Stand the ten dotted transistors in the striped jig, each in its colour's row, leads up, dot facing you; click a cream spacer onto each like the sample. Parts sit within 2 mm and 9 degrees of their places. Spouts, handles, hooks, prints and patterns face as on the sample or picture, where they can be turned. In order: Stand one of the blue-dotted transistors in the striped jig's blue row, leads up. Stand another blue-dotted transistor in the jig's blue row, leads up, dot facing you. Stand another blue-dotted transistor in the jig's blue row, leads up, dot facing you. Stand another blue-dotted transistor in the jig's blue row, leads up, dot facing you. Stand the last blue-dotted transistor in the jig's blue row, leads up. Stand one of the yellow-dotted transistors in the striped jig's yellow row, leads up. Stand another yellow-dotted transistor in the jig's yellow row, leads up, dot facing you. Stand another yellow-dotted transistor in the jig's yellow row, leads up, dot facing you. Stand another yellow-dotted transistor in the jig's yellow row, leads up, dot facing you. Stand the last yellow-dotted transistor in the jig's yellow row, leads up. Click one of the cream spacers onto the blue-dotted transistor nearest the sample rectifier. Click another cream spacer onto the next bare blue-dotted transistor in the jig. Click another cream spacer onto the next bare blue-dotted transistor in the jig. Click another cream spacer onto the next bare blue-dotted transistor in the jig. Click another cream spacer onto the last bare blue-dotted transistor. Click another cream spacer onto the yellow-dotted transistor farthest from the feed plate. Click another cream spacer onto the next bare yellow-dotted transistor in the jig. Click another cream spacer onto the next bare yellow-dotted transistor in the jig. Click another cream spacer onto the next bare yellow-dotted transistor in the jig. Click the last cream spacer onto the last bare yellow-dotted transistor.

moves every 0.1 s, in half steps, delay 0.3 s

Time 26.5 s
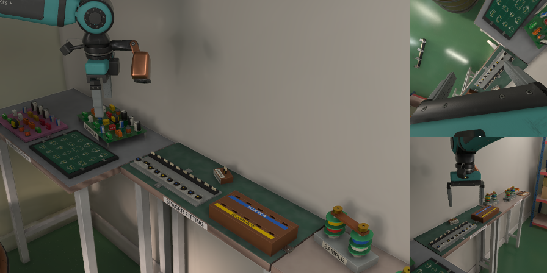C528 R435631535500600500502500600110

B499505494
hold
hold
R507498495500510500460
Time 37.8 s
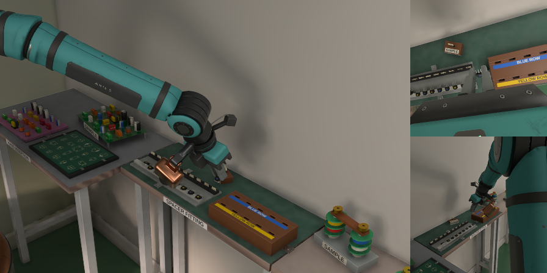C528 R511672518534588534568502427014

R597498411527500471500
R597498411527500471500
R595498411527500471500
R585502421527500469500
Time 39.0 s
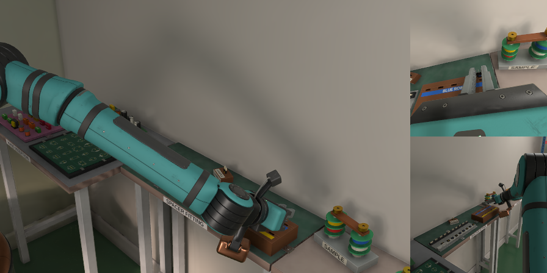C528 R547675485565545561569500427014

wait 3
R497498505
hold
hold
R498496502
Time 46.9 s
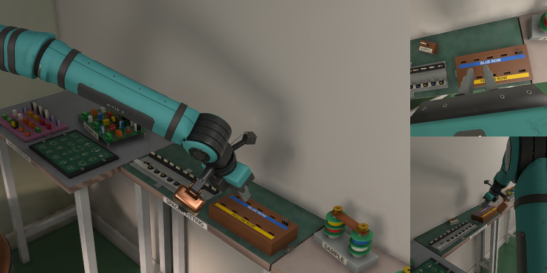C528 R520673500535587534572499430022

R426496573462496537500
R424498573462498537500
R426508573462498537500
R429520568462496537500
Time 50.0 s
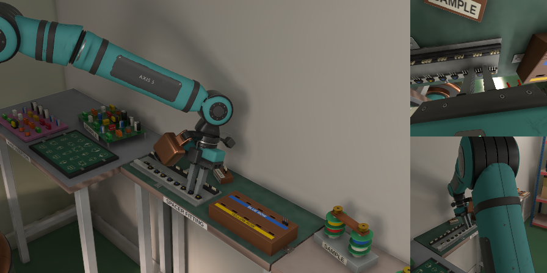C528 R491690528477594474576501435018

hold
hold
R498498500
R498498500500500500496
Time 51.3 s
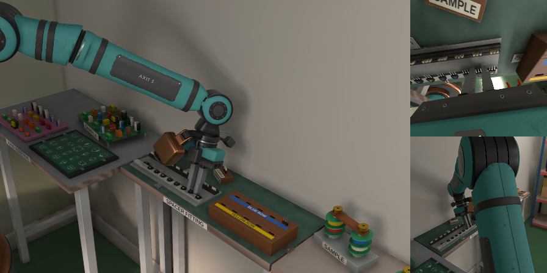C528 R491689528477594474576500435014

R544448463536504465500
R553460458538504463500
R560476452538504463500
R562486452538504463500
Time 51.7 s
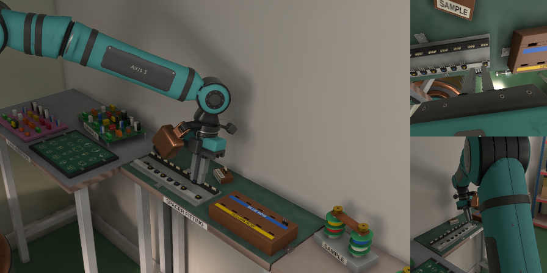C528 R495679525487598484575500434014

R564492450538504463500
R564494450537504461500
R566496449537504461500
R566496449537504461500
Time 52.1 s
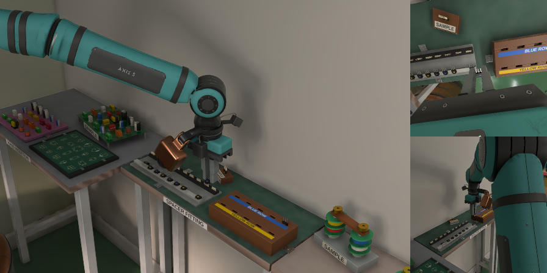C528 R504675519506600505574499432014

R566496449538504463500
R566498449538504463500
R566498449538504463500
R564498450538504463500
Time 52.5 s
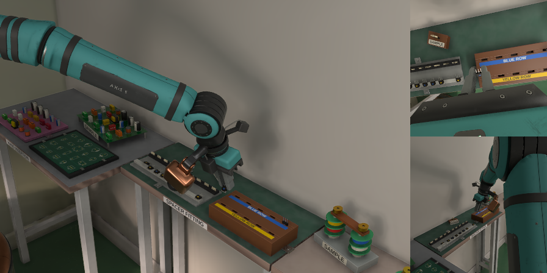C528 R514675511526593526572499431014

R564498450538504463500
R564498450537504461500
R566504451537504461500
R562506452538504463500
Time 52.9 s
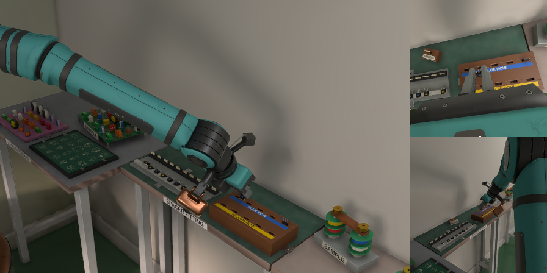C528 R525675503544579543571499429014

R550510460533504468500
R533510471526504473500
R517506485517502483500
hold
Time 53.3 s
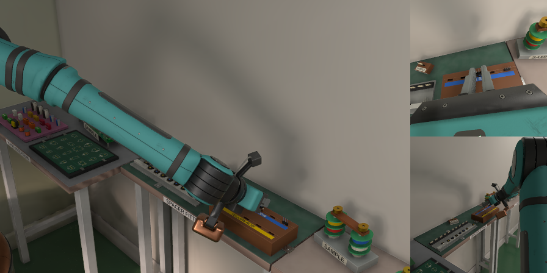C528 R535676495559557556569500428014

hold
hold
hold
hold
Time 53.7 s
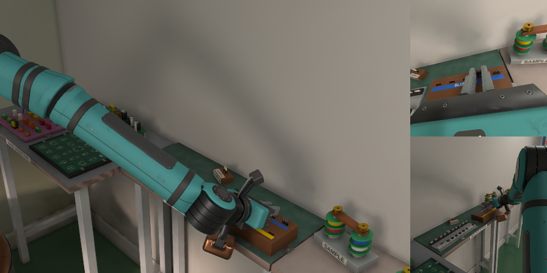C528 R540677491566543562568501427014

hold
R499498504
R497498507
hold
R499496504
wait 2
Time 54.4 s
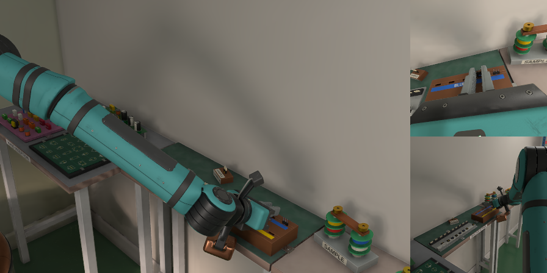C528 R540678492566543562568501427014

R498502502500500498500
R498506502
R501508504
R501506504500500498500
R501506504
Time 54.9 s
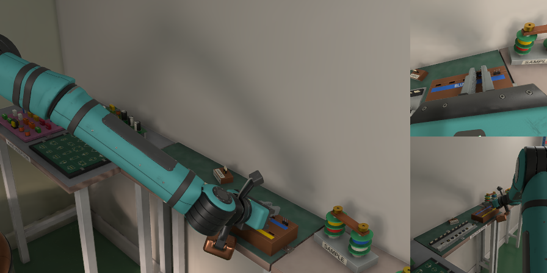C528 R540678492566542562568500427014

R500506502
R498506502
R498508502
hold
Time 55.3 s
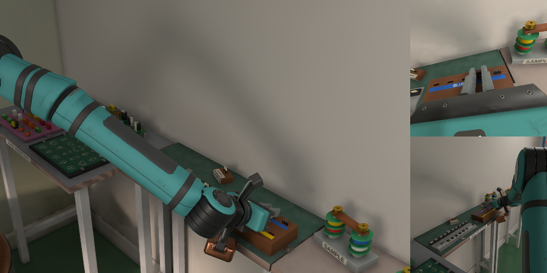C528 R540679492566542562568500427014

hold
hold
R498498502500500500510
R498498502500500500508
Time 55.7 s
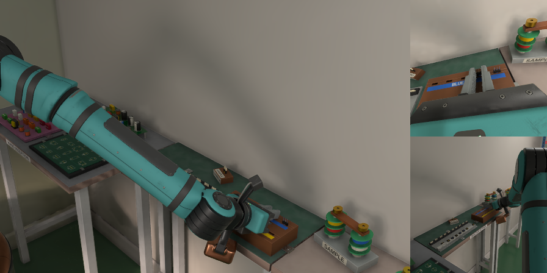C528 R540680492567542562568500427014

hold
hold
R498496500
R493492495
R483484487498500500500
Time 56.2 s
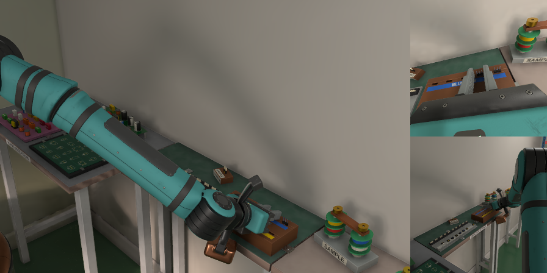C528 R540681492567542562568500427022

R469470473493500507500
R454458470486498515500
R442454492476498523500
R433460524469498530500
R427472554464498535500
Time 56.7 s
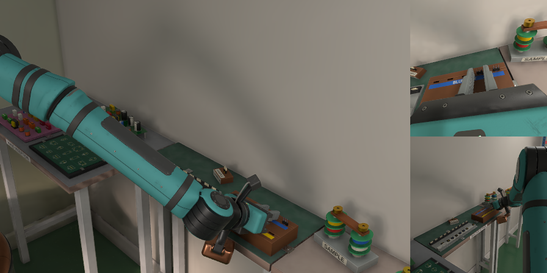C528 R538679490566543561568500427022

R424484571462498537500
R422494575462500537500
R423498577462500537500
R423496577462498537500
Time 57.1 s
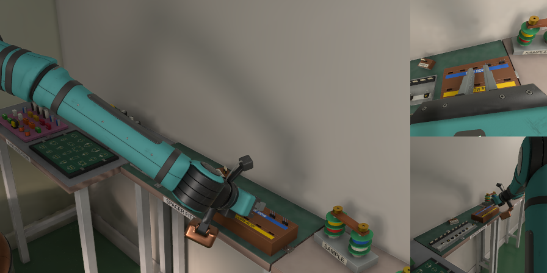C528 R528673492558560555569499428022

R423496577462498537500
R423498577462498537500
R422498575462498537500
R420498576462498537500
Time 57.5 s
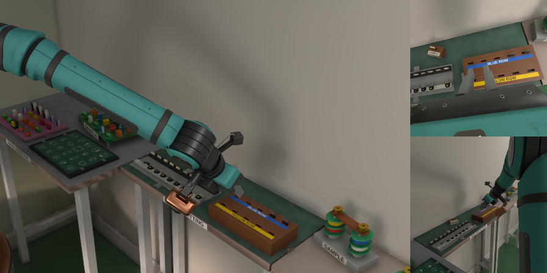C528 R516673504543581540570499428022

R422500575462498537500
R422502575462498537500
R422508575463498539500
R424518575463498539500
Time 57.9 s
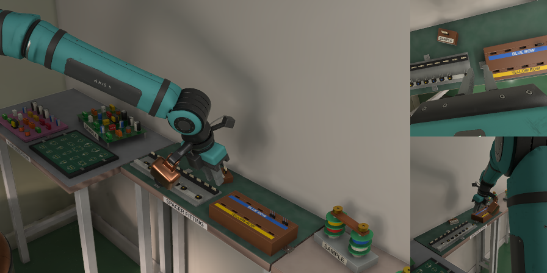C528 R504673516525594523571499429022

R426526573463498539500
R435538565463498539500
R445544553462498537500
R462542537467498532500
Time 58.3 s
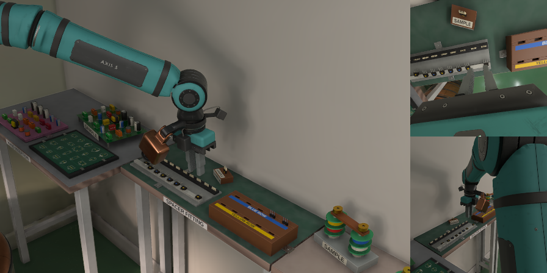C528 R492674528504600502572498430022

R478534522474500527500
R488520510485500517500
R494510503492500510500
hold
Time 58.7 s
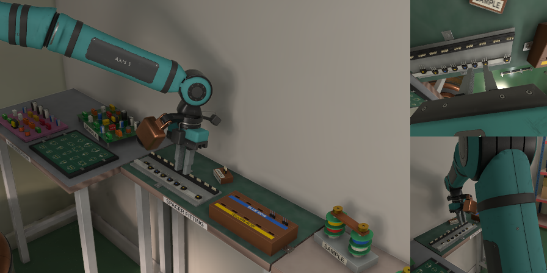C528 R483681537484597482572499431022

hold
R498498498
hold
hold
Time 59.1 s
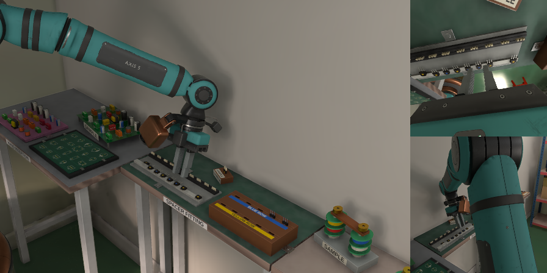C528 R482684539477594475573499431022

hold
hold
R499498494
hold
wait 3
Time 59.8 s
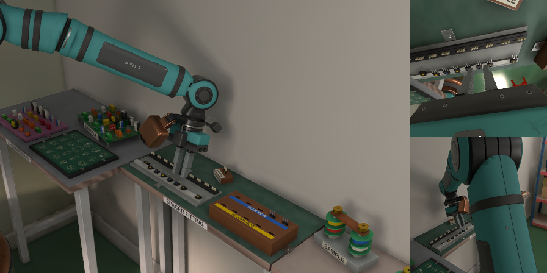C528 R482684539477594475573499431022

R496508501500500500496
R496522501502500502500
R496530501
R498530498
R498522498
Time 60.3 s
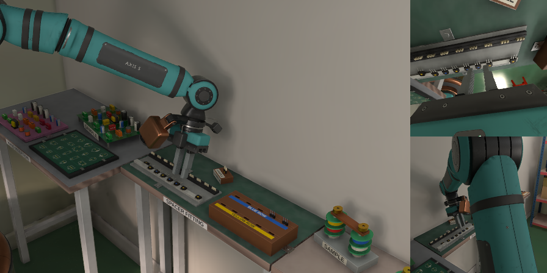C528 R482684538477594475573499431018

R498514498
R498508498
hold
hold
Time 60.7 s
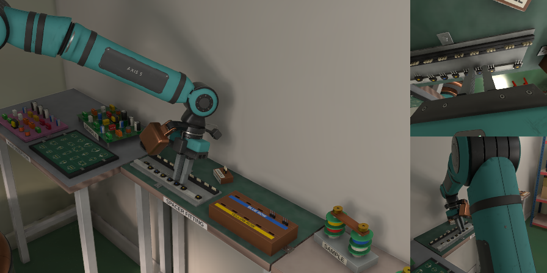C528 R481689538476594476573500431018

R500498498500500500492
hold
hold
hold
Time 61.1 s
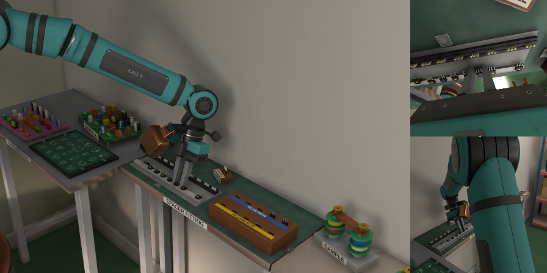C528 R481690538476594476573500431018

R498496498500500498496
R498496498500500498505
hold
hold
R498498500
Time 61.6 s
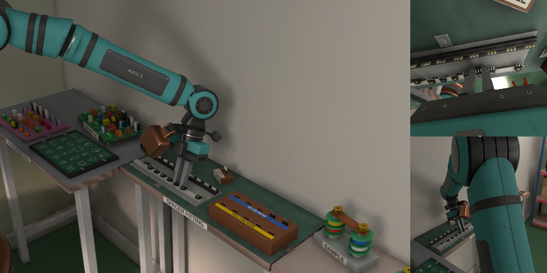C528 R481690538476594475573500431014

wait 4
R500486498
R501472496
R508454490507500495500
R519440482514500487500
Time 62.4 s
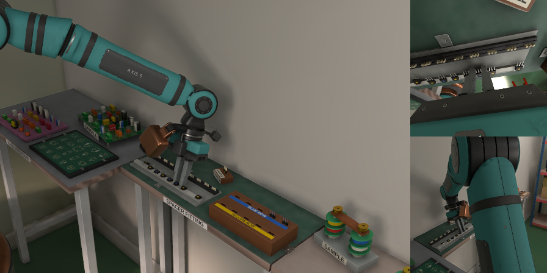C528 R481690538477594475573500431014

R533438471524500477500
R546442463531500468500
R555452455534502463500
R560462452536502461500
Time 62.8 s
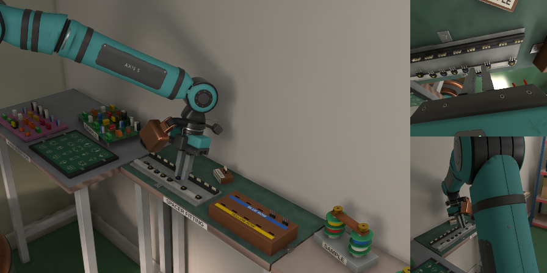C528 R483684537480596479573500431014

R564470450537502461500
R566478447537502461500
R567484447538502463500
R567490447538502463500
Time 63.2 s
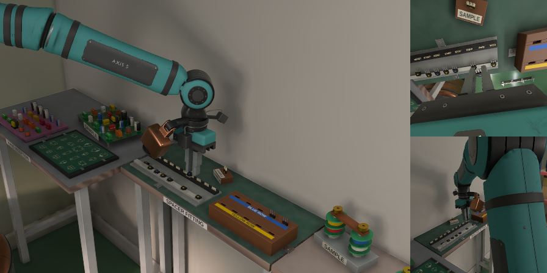C528 R492677530499600498572499431014

R567492447537502461500
R566496447537504461500
R565496445537504461500
R567498445536504461500
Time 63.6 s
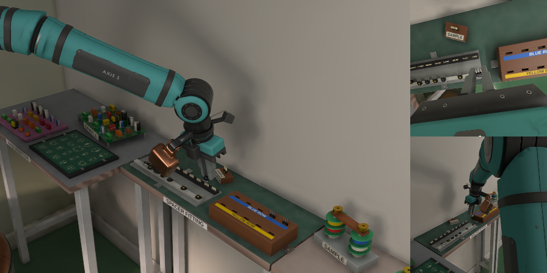C528 R503675522519596519571500430014

R567498447536502463500
R567498447538502463500
R567498447537502461500
R567498447537504461500
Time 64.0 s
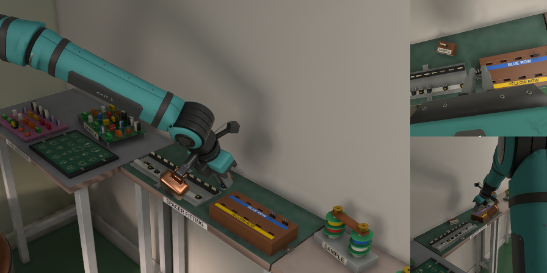C528 R514674514538585537570499429014

R566502447537504461500
R564506450536504463500
R551510458532502466500
R535512471526502473500
